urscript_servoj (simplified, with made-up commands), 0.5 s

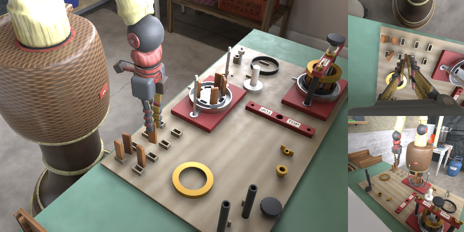R joints 23 8 41 107 0 23 -16, 432 -171 888, 0 0 -100, 12 99 0, 8. Torso joints 265. Camera 663 -780 1530, -19 70 -69, 96 26 0
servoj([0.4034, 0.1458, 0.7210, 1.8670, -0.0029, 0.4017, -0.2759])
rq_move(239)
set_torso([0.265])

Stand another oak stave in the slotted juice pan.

servoj([0.1746, 0.0354, 0.6854, 1.9478, -0.0014, 0.4696, -0.2125])
rq_move(255)
